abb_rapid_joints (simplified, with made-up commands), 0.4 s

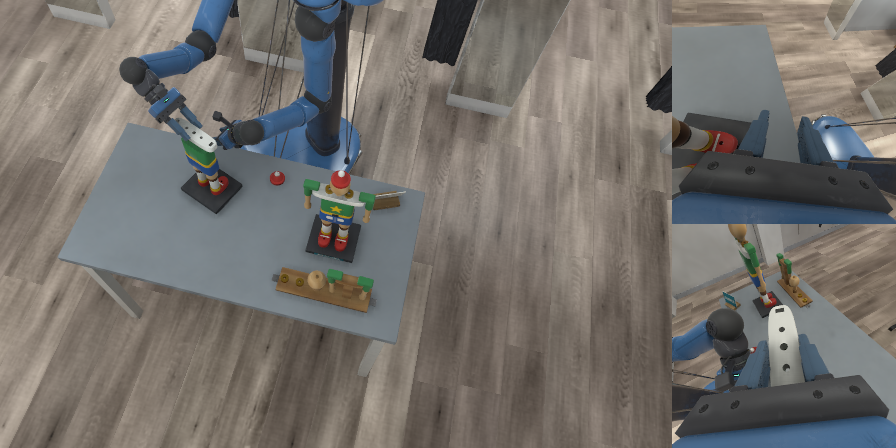R joints -29 45 79 58 -103 123, 511 229 335, -30 78 -56, 93 36 0, 41. L joints 15 -10 126 47 -103 113, 407 137 124, 26 -67 -70, -93 -36 0, 42. Torso joints 593. Base. Camera 736 1212 1637, -29 -35 -89, -83 55 5
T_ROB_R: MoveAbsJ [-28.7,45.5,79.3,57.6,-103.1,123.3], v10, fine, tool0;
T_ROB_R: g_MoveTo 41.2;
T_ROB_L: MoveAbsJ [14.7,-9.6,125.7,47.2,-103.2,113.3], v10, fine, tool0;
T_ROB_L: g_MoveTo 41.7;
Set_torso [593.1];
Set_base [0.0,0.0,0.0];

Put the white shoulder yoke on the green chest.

T_ROB_R: MoveAbsJ [-28.6,44.6,79.0,57.4,-102.4,122.3], v30, fine, tool0;
T_ROB_R: g_MoveTo 31.0;
